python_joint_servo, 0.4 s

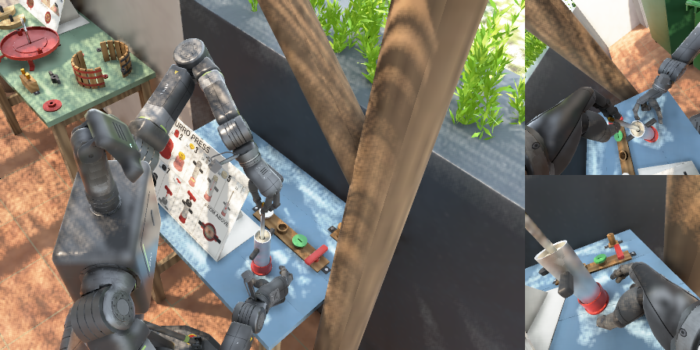R joints 34 31 -72 106 31 -27 79, 361 88 39, -21 79 -58, 97 26 -1, 79, tips 15 0 125, 23 94 126, 6 94 126, -10 40 66, -22 40 59. L joints 129 60 -114 136 88 -54 40, 345 142 295, 0 -1 -100, -77 63 0, 3, tips 15 -36 124, 24 -54 126, 6 -55 125, -10 -42 56, -22 -42 51. Torso joints 382. Base. Camera 298 -715 1352, 3 68 -74, 100 -3 2
right.servo_j([0.590, 0.540, -1.254, 1.850, 0.537, -0.467, 1.384])
right.gripper.move(0.079)
right.move_thumb(0.015, 0.000, 0.125)
right.move_index(0.023, 0.094, 0.126)
right.move_middle(0.006, 0.094, 0.126)
right.move_ring(-0.010, 0.040, 0.066)
right.move_little(-0.022, 0.040, 0.059)
left.servo_j([2.255, 1.047, -1.981, 2.366, 1.543, -0.943, 0.694])
left.gripper.move(0.003)
left.move_thumb(0.015, -0.036, 0.124)
left.move_index(0.024, -0.054, 0.126)
left.move_middle(0.006, -0.055, 0.125)
left.move_ring(-0.010, -0.042, 0.056)
left.move_little(-0.022, -0.042, 0.051)
torso.move(0.382)
base.move(0.000, 0.000, 0.000)

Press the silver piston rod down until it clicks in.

right.servo_j([0.590, 0.540, -1.253, 1.851, 0.537, -0.469, 1.384])
right.move_thumb(0.015, -0.001, 0.125)
right.move_middle(0.006, 0.094, 0.125)
right.move_little(-0.021, 0.040, 0.058)
left.servo_j([2.165, 1.047, -2.053, 2.402, 1.358, -0.877, 0.774])
left.gripper.move(0.000)
left.move_thumb(0.016, -0.047, 0.120)
left.move_index(0.022, -0.047, 0.124)
left.move_middle(0.006, -0.050, 0.123)
left.move_ring(-0.011, -0.042, 0.057)
